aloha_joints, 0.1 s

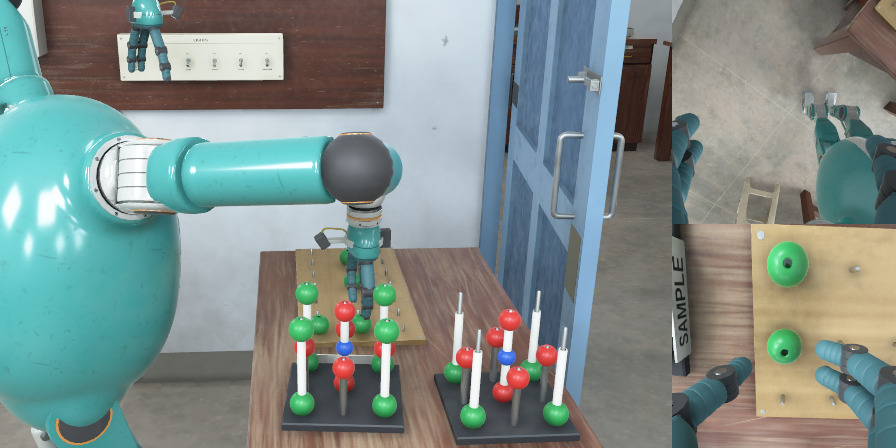R joints 84 88 -83 124 92 -73 -7, 367 -310 60, 0 0 -100, 49 87 0, 50, tips 0 -34 145, 12 33 147, -12 33 147. L joints 15 135 23 105 -39 100 -58, 294 326 389, 0 0 -100, 0 -100 0, 126, tips 0 75 145, 12 -74 147, -12 -74 147. Torso joints 478. Base. Camera -439 -1275 657, 58 74 -34, 79 -61 1
[0.265, 2.351, 0.405, 1.832, -0.675, 1.739, -1.017, 1.00, 0.000, 0.075, 0.145, 0.012, -0.074, 0.147, -0.012, -0.074, 0.147, 1.459, 1.538, -1.447, 2.164, 1.599, -1.270, -0.122, 0.39, 0.000, -0.034, 0.145, 0.012, 0.033, 0.147, -0.012, 0.033, 0.147, 0.478, 0.000, 0.000, 0.000]

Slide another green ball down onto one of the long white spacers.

[0.263, 2.353, 0.405, 1.831, -0.674, 1.738, -1.018, 1.00, 0.000, 0.075, 0.145, 0.012, -0.074, 0.147, -0.012, -0.074, 0.147, 1.424, 1.521, -1.461, 2.159, 1.559, -1.238, -0.113, 0.32, 0.000, -0.026, 0.145, 0.012, 0.025, 0.147, -0.012, 0.025, 0.147, 0.478, 0.000, 0.000, 0.000]
